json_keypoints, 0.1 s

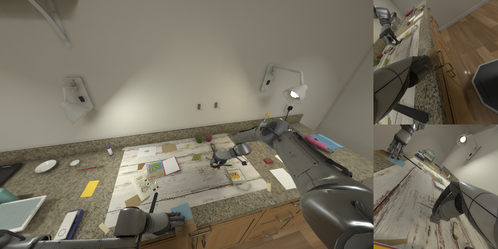R 647 -324 932, 7 32 -94, 21 92 33, 0, tips 19 47 123, 20 58 123, 7 48 70, -11 45 61. L 374 46 902, -3 12 -99, -26 96 12, 40, tips 30 -105 101, 29 -155 105, 5 -167 109, -19 -155 107. Camera 144 -21 1625, 83 -19 -53, -22 -98 0
{"right": {"points": [639.1, -362.6, 1045.0, 645.1, -333.1, 928.4, 649.3, -314.7, 935.0], "thumb": [19.0, 46.6, 122.5], "index": [19.7, 57.6, 123.5], "middle": [6.8, 47.7, 69.6], "ring": [-10.8, 45.5, 61.5]}, "left": {"points": [377.2, 31.7, 1020.7, 366.0, 74.6, 905.3, 381.6, 17.3, 898.0], "thumb": [30.5, -104.7, 101.0], "index": [28.9, -154.7, 104.9], "middle": [4.5, -166.8, 109.0], "ring": [-19.0, -155.4, 107.2]}}

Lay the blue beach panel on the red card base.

{"right": {"points": [639.3, -362.7, 1045.0, 645.3, -333.2, 928.4, 649.5, -314.8, 935.0], "thumb": [19.7, 50.9, 120.6], "index": [20.3, 53.6, 121.5], "middle": [6.8, 47.8, 69.6], "ring": [-10.8, 45.5, 61.4]}, "left": {"points": [364.7, 38.6, 1018.9, 352.8, 82.3, 904.1, 367.7, 27.0, 896.1], "thumb": [30.8, -104.7, 101.1], "middle": [5.9, -162.0, 114.5], "ring": [-18.9, -157.0, 104.7]}}
